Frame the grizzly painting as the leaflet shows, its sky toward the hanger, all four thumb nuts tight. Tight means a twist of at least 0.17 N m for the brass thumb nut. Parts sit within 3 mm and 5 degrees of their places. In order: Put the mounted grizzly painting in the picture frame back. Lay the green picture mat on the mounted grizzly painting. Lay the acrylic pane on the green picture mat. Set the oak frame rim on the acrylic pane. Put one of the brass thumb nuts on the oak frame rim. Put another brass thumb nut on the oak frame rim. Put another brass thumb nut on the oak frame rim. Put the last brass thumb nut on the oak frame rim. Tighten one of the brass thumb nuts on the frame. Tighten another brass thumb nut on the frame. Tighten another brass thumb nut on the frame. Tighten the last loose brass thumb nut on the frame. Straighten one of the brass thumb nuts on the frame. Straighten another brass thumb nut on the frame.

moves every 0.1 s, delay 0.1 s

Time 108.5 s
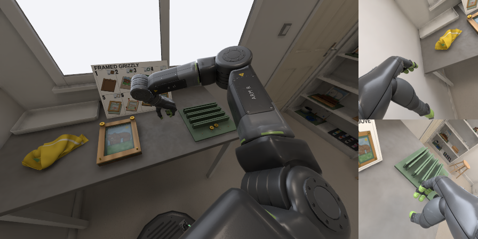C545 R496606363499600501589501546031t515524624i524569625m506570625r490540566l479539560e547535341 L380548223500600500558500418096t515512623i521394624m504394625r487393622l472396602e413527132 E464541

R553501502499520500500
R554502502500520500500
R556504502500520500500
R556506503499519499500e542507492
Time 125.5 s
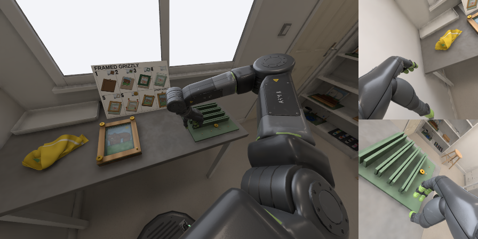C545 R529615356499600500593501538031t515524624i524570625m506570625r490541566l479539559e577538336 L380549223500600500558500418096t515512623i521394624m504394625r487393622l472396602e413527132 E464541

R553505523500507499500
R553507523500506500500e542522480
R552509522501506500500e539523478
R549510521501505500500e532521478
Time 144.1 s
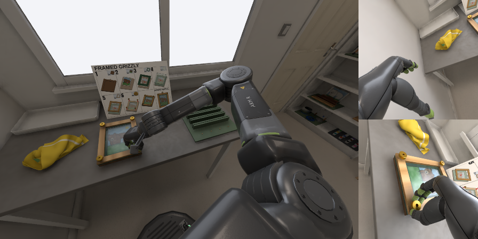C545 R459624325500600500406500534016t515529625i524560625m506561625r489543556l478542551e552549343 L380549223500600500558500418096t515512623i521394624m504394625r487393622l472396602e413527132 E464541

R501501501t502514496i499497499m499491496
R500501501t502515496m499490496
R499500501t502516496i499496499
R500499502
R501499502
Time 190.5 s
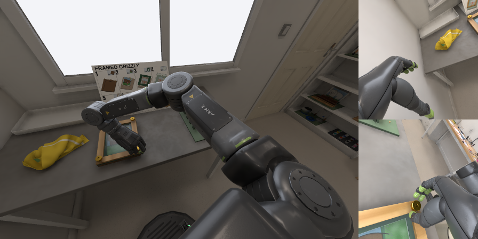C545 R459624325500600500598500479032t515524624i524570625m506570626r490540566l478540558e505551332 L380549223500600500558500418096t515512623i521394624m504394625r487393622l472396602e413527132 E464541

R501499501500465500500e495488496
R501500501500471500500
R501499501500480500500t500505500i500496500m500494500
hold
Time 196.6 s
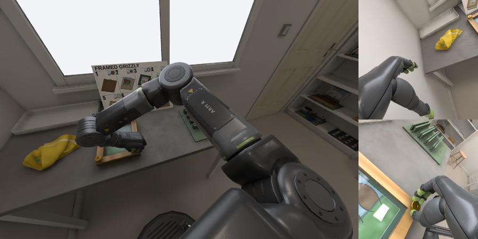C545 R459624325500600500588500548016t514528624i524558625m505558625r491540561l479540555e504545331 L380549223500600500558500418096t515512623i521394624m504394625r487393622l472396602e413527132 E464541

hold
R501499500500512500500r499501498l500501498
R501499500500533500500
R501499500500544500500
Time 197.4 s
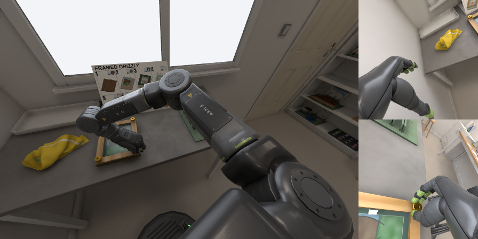C545 R459624325501600500600499491014t511528624i523554624m506561626r490541556l478542551e504550331 L380549223500600500558500418096t515512623i521394624m504394625r487393622l472396602e413527132 E464541

Rt509527491i498492497m499483492
Rt510528490i498491496m499482491
Rt507522493i499493497m499486494
Rt502507498i500498499m498495498
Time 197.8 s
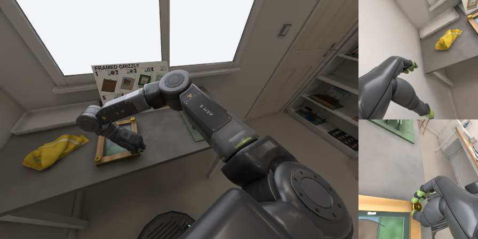C545 R459624325501600500600499491014t512528624i523554624m508561626r490543556l478542551e504550332 L380549223500600500558500418096t515512623i521394624m504394625r487393622l472396602e413527132 E464541

Rt499499500i500501500m498500500
Rt500499500m499501500
Rt500499500i500502500m499502500
Rt501498500i500503500m500502500
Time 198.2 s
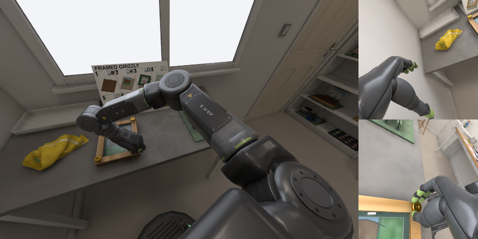C545 R459624325501600500600499491019t510526624i524556625m506563626r490543556l478542551e504550332 L380549223500600500558500418096t515512623i521394624m504394625r487393622l472396602e413527132 E464541

Rt501495500i500508500m500507499r500499501l500499501
Rt503494500i500513500m500507499r500497503
Rt503498500r500498506l501498505
Rt503502500i500506501l501499504
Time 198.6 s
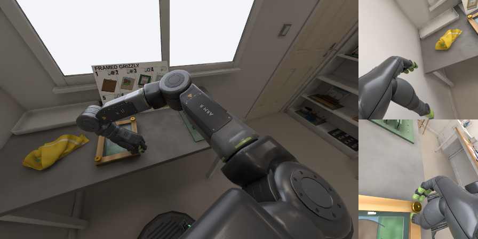C545 R459624325500600500600500491033t513521624i524568625m506570625r490540559l478540553e504550332 L380549223500600500558500418096t515512623i521394624m504394625r487393622l472396602e413527132 E464541

R501497501r500500503
R501488501r500500502l500500502
R501478500r500500502
R501474500m500499500r500500502l500500502
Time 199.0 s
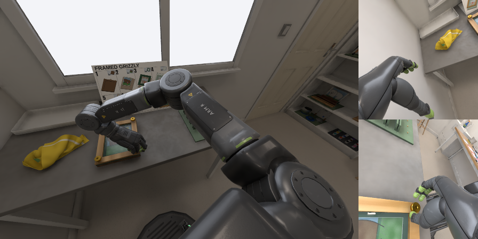C545 R459620325500600500600500490032t514524624i524570625m506570625r490541563l478540556e505548332 L380549223500600500558500418096t515512623i521394624m504394625r487393622l472396602e413527132 E464541

R501476500r500500502l500500502e501480498
R501485500r500500502
R501493500r500500502l500500501
Rl501500501
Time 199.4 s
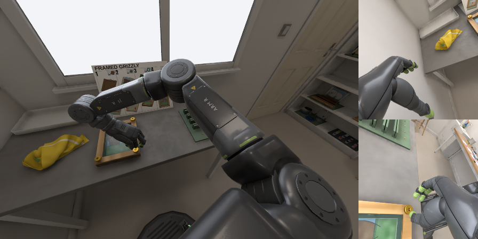C545 R459613325500600500600500491031t514524624i524570625m506570625r490540565l478540559e505543332 L380549223500600500558500418096t515512623i521394624m504394625r487393622l472396602e413527132 E464541

hold
hold
B501499504
B505496514
B510493530
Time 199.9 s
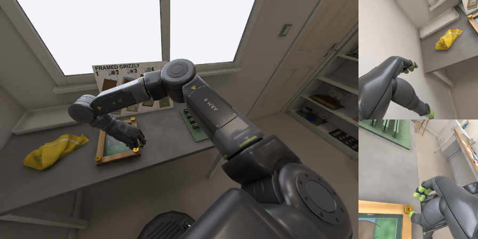C545 R459613325500600500600500490031t514524624i524570625m506570625r490541566l479540559e505543332 L380549223500600500558500418096t515512623i521394624m504394625r487393622l472396602e413527133 E464541

B515489545
B519486558
B522484567
B524484574
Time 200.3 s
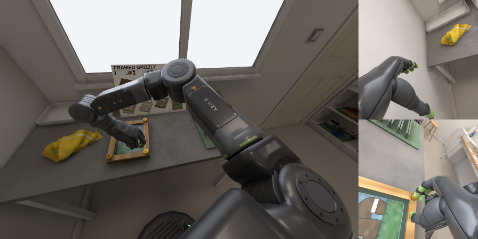C545 R459613325500600500600500490031t514524624i524570625m506570625r490541566l479540559e505543332 L380549223500600500558500418096t515512623i521394624m504394625r487393622l472396602e413527132 E464541

B525483575
B525483574
B523484567
B519487557
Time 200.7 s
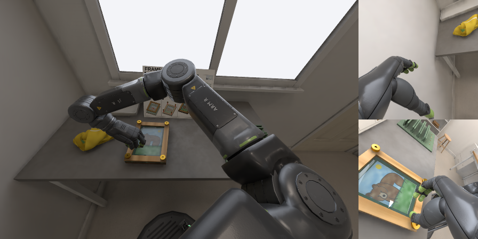C545 R459614324501600500600499490031t514524624i524570625m506570625r490541566l479540559e505543331 L380549223500600500558500418096t515512623i521394624m504394625r487393622l472396602e413527132 E464540

B515490545
B510493531
B505496516
hold
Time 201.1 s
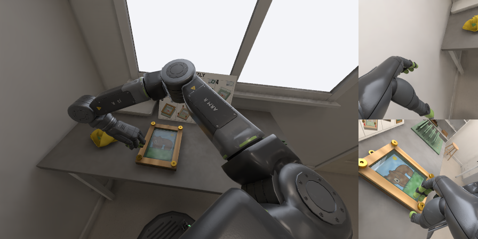C545 R459614324501600500600499490031t514524624i524570625m506570625r490541566l479540559e505543331 L380549223500600500558500418096t515512623i521394624m504394625r487393622l472396602e413527132 E464540

R502499500500500501500
hold
hold
hold
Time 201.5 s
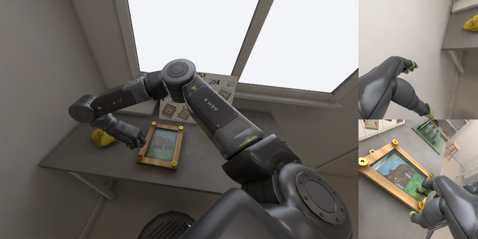C545 R459614325500600500600500490031t514524624i524570625m506570625r490541566l479540559e505543332 L380549223500600500558500419096t515512623i521394624m504394625r487393622l472396602e413527132 E464541

R502500499500495500500
R503499497500490500500
R503499496500485500500
R503499496500483500500
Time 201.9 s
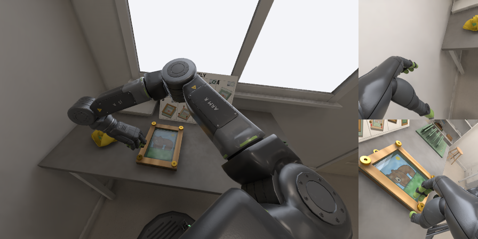C545 R460614324500600500600500502031t514524624i524570625m506570625r490541566l479540559e505542332 L380549223500600500558500418096t515512623i521394624m504394625r487393622l472396602e413527132 E464541

R504500496500481500500
R504500496500480500500
R503501496500480500500
R503501496500481500500
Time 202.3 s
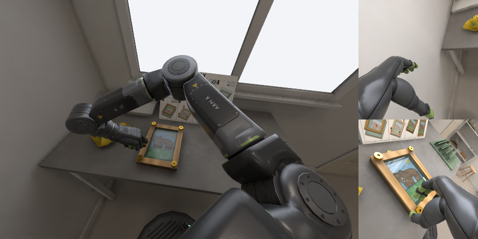C545 R461614322500600500596500530031t514524624i524570625m506570625r490541566l479540559e506540332 L380549223500600500558500418096t515512623i521394624m504394625r487393622l472396602e413527132 E464541

R503500497500481500500
R503499497500481500500
R503500497500481500500
R503501497500481500500
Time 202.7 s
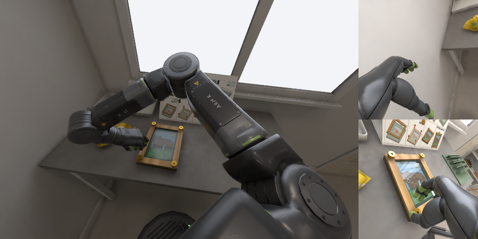C545 R462614320500600500584500554031t514524624i524570625m506570625r490541566l479540559e507538332 L380549223500600500558500418096t515512623i521394624m504394625r487393622l472396602e413527132 E464541

R503501497500481500500
R503500497500481500500
R503500497500481500500
R503500498500481501500
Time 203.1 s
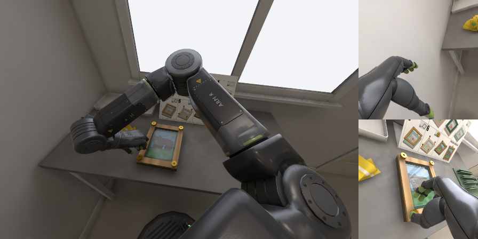C545 R462615319500600500566500575031t514524624i524570625m506570625r490541566l479540559e508536332 L380549223500600500558500418096t515512623i521394624m504394625r487393622l472396602e413527132 E464541

R503500498500481501500
R502500497500480500500
R502501497500480500500e504493500
R503501497500481500500
